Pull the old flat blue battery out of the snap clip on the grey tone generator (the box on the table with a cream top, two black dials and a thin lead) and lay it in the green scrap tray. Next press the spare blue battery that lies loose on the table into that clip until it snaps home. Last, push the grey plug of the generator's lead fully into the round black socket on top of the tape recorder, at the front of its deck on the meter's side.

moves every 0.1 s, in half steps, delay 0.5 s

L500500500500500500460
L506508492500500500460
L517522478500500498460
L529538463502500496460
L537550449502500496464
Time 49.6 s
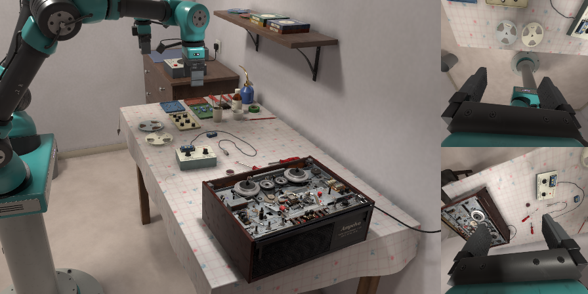C527 R479600561500600500472500596094 L420607681500600500528500404094

L543558441500500496500
L545564437500500494500
L548564435502500494500
L548564435502500494500
L550564435502500494500
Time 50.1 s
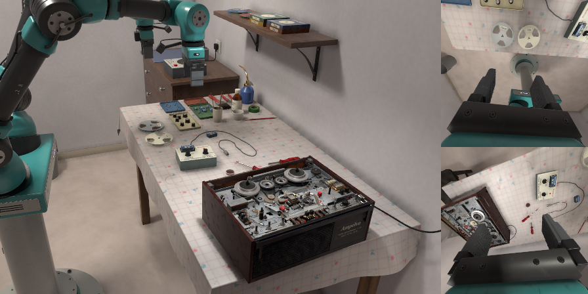C527 R479600561500600500472500596094 L424613675502600501528500404061

L547562437500500494500
L547564437500502494500
L547564437502500492500
L548564435502500492500
L548562435500500494500
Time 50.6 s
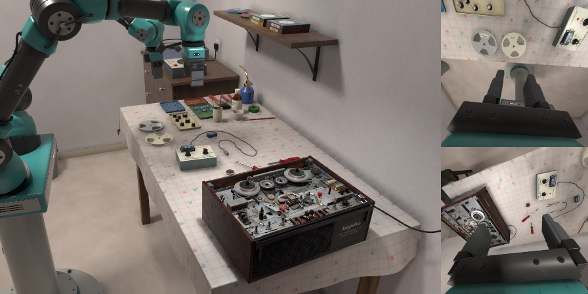C527 R479600561500600500472500596094 L437630657506600502528500404038

L550564435500500494500
L550564435502500494500
L548564435502500494500
L548564435502500494500
L545562437502502494500
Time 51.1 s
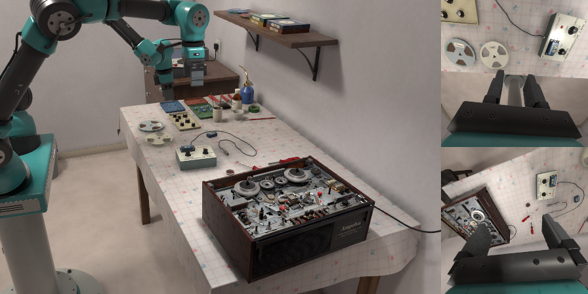C527 R479600561500600500472500596094 L449648640512599504527500404038

L541556445500500494500
L533544455500500494500
L525532469
L514518482
hold
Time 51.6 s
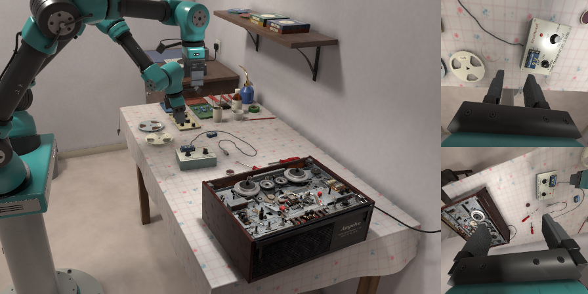C527 R479600561500600500472500596094 L462666622517598505527501404038

hold
hold
hold
L500518498
L502538496
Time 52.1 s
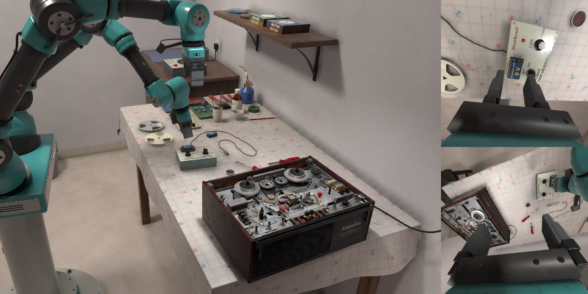C527 R479600561500600500472500596094 L469675613519598506527500404038

L502552496
L500552498500500498500
L500544498
L500530498
L502514500
hold
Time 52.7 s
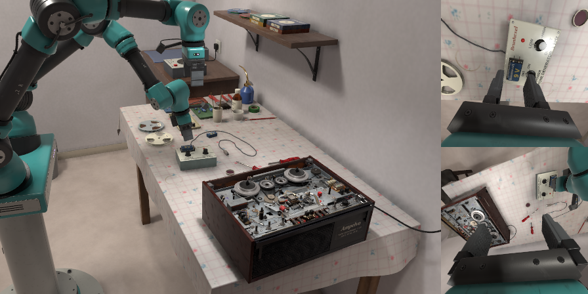C527 R479600561500600500472500596094 L469679612520598506527500404038

L500500500
hold
L500500500500500500462
hold
hold
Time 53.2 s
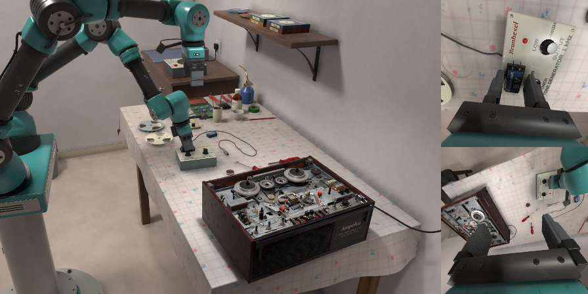C527 R479600561500600500472500596094 L469688612520598506527500404038

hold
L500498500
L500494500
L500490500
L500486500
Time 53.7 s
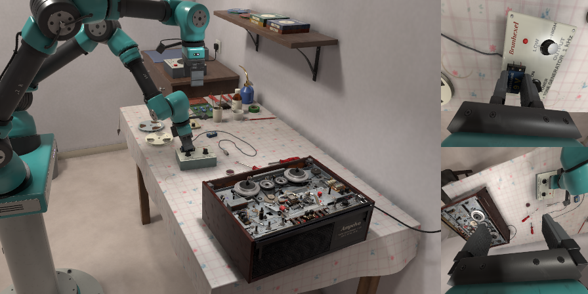C527 R479600561500600500472500596094 L469688612520598505527500404025

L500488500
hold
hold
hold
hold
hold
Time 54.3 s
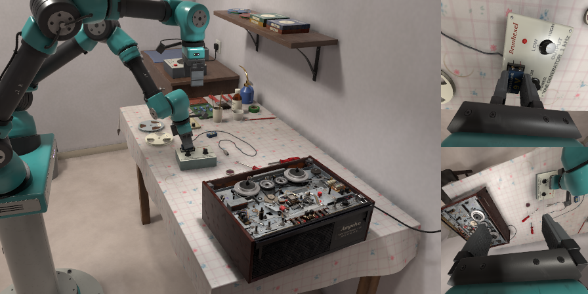C527 R479600561500600500472500596094 L469687612520598506527500404025

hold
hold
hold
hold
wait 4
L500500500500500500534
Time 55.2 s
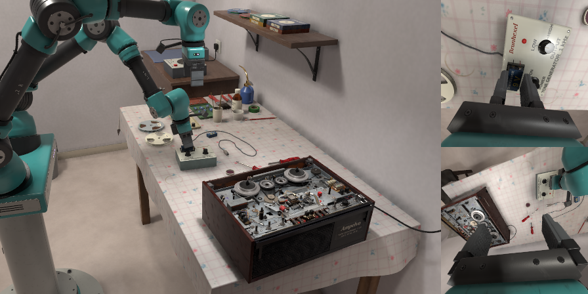C527 R479600561500600500472500596094 L469686612520598506527500404026

hold
hold
hold
hold
hold
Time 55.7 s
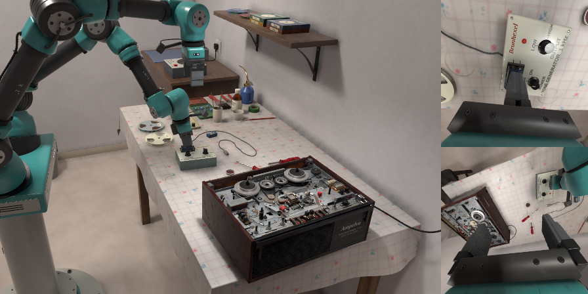C527 R479600561500600500472500596094 L469686612520598506527500404000

hold
hold
L500504500
L500512500
L500514500
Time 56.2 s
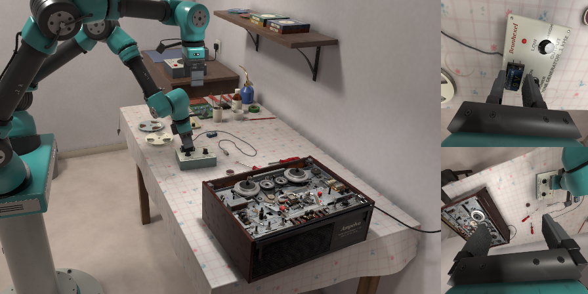C527 R479600561500600500472500596094 L469686612520598506527500404034

L498508500
hold
hold
hold
L500500500500500502466
hold
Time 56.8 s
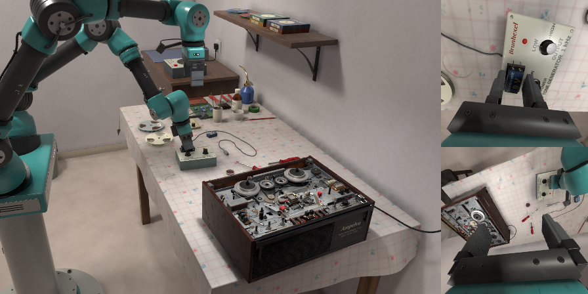C527 R479600561500600500472500596094 L469688612520598506527500404034

hold
hold
hold
hold
hold
hold
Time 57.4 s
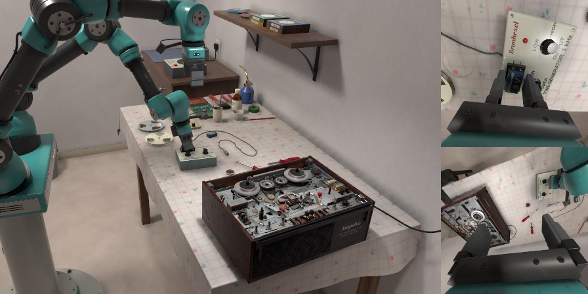C527 R479600561500600500472500596094 L469688612520598505527500404034

hold
hold
L500480502
L502462512
L505464542
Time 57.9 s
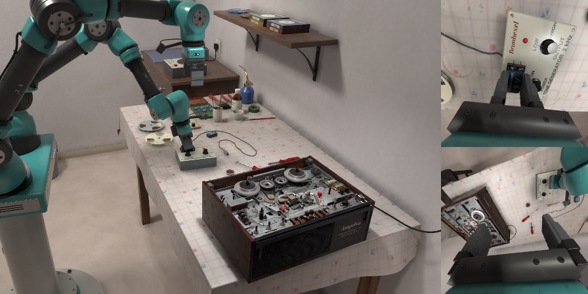C527 R479600561500600500472500596094 L469688612520598506527500404025

L506482574500498500500
L508496596
L510502602500498500500
L510504604500496500500
L508504602
L508504606502496500500
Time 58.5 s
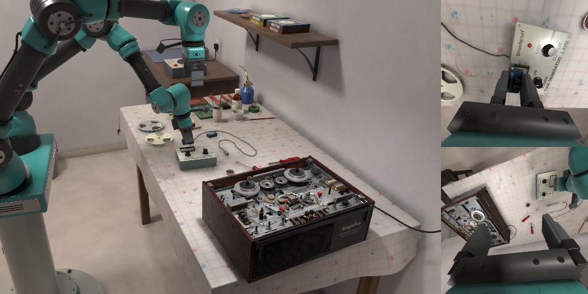C527 R479600561500600500472500596094 L470682618520598505527500404025

L508504604
L510504602500498498500
L510506604500496498500
L510504604
L510504602
